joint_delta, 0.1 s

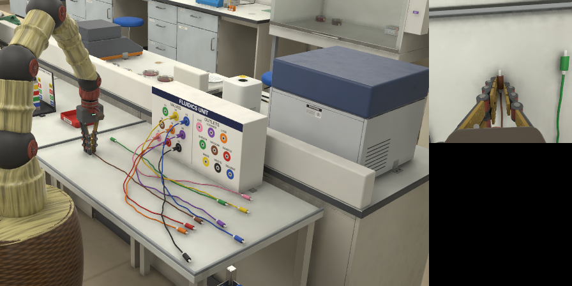R joints -37 15 35 91 4 38 -55, 470 350 20, 0 5 -100, 100 -1 0, 13. Torso joints 131. Base. Camera -499 -1369 889, 63 67 -39, 74 -67 4

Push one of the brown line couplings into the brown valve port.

R500499503502499492499487 B500500500
